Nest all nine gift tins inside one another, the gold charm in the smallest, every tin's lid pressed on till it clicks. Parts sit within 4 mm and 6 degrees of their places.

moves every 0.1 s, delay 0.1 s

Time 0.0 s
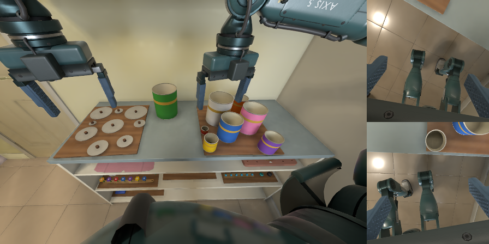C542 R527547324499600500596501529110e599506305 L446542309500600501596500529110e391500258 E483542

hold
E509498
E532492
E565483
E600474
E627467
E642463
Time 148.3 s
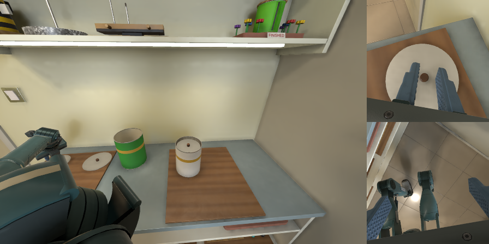C527 R595554256500600501576501435110e619512185 L328614373444578527544500590025e390565290 E541527

L500519500
L500514500
L500507500e502506501
hold
hold
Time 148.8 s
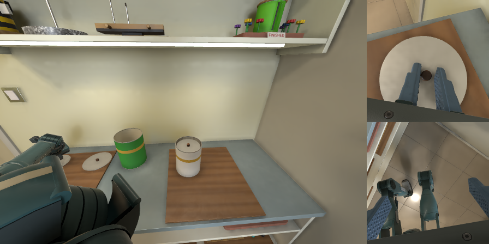C527 R595554256500600501576501435110e619512185 L328621373444578527544500590021e391567291 E541527

L500500500500500500480
hold
hold
hold
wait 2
L501492500
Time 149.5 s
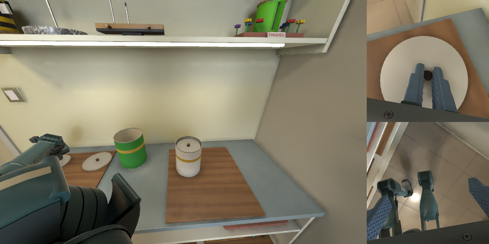C527 R595554256500600501576501435110e619512185 L328621373444578527544500590013e391568291 E541527

L503482501
L513471501500503500500
L524465502500507500500e494495482
L536463502500510500500e494497478
L543465502500512500500e495498479
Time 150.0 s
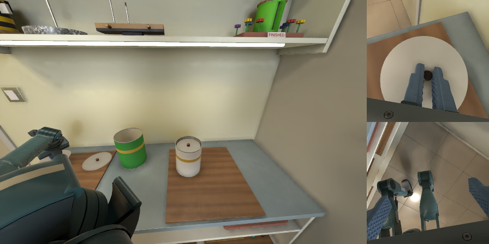C527 R595554256500600501576501435110e619512185 L333610374446578530548499588013e389565286 E541527

L548467502500513500500e496498482
L551469502500513499500e497497486
L552472503500514500500e498497490
L553473503500514500500e498496494
L554475502499513500500e499497499
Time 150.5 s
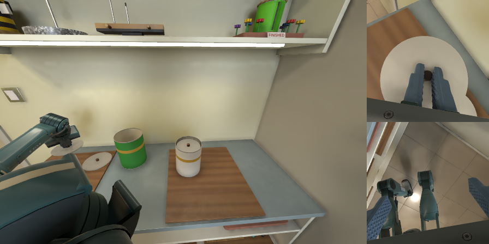C527 R595554256500600501576501435110e619512186 L358593375454578542566499575013e387564277 E541527

L555476502499513499500e499497501
L556477502500514499500e500497504
L557479502500514499500e500497507
L557480502500514500500e501496512
L558482501500514500500e501496513
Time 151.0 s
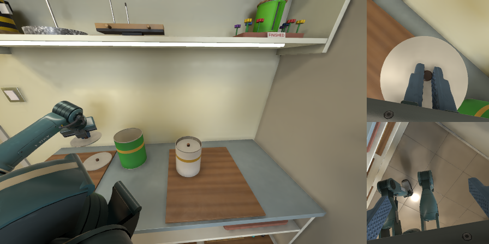C527 R595554256500600501576501435110e619512186 L387580375465578552582499557013e387562278 E541527

L557484500500513500500e502495516
L558485500500513500500e503494520
L559487500500513499500e504493523
L559489499500513499500e506492526
L559491498500514500500e507491527
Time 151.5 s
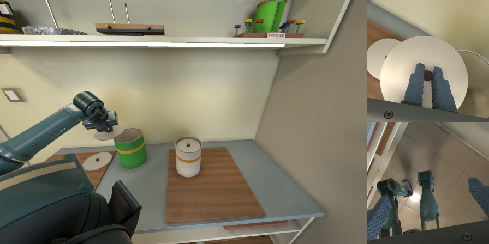C527 R595554256500600501576501435110e619512185 L417572375478578559594500535013e388559287 E541527

L560492498500514500500e508489529
L560494498500514500500e511488531
L560495497499513500500
L560497496500513499500
L560499495500514499500
